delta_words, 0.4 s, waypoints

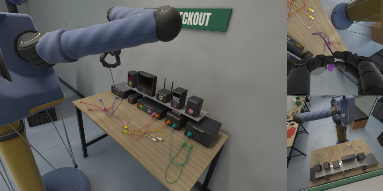R -234 315 1066, -29 94 20, -95 -26 -15, 0, tips 0 -14 159, 15 4 160, -15 11 160. Base. Camera 787, 3 45 89, 100 -6 0

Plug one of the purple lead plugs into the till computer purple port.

R right 77 down 130 near 38 tipnear 6 cw 8 tipright 5t500503498i500499498m500498498 B500500500
